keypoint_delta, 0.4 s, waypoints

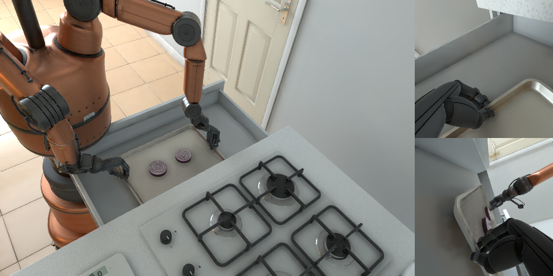R -232 1036 716, 45 89 -11, 76 -32 56, 1, tips 12 27 104, 17 41 104, 3 41 104, -11 40 101. L 109 1036 877, 5 88 -47, -78 -27 -57, 0, tips 13 -37 103, 18 -50 105, 3 -45 105, -10 -46 102. Camera 1839, 6 74 67, 100 -9 0

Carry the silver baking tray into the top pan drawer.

R501516501502500501495503496t503538477i499485491m501485489r501497499 L499518500500500500500500500t505467478i499523488m502517490r501506497
